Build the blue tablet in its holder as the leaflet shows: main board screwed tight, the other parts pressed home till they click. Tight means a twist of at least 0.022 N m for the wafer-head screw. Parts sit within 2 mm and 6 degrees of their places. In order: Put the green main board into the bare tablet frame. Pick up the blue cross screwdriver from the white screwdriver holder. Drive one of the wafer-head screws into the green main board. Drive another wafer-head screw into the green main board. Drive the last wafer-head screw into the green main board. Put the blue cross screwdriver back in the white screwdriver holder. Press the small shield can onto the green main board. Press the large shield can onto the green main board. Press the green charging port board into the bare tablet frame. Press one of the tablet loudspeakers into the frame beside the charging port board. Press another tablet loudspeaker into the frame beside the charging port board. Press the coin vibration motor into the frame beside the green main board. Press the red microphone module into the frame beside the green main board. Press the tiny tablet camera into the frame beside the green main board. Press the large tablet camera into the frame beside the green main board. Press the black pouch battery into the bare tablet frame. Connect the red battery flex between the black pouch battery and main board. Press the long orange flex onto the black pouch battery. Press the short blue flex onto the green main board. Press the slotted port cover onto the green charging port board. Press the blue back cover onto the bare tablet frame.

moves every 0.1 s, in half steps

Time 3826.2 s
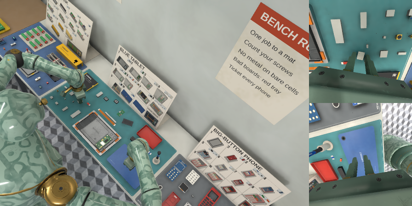C557 R520800345500600500431500427019e532730274 L439815442500600500448500586027e369747451

L499522502
hold
hold
L500500500
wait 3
L500502500
hold
hold
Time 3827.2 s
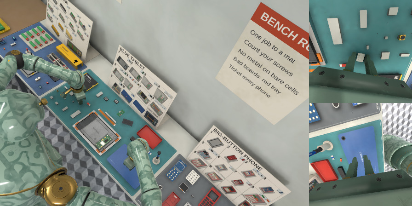C557 R520800345500600500431500427019e532730274 L439818442500600500448500586027e369748451

hold
L500500500
L500498500500500500488
L500496500
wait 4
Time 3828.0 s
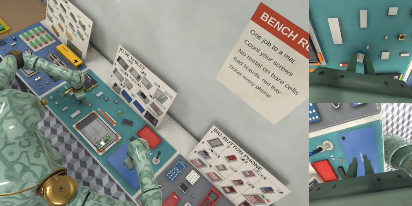C557 R520800345500600500431500427019e532730274 L439817442500600500448500586019e369748451

L498494499
L499486497
L507468490
L516454477500498500500
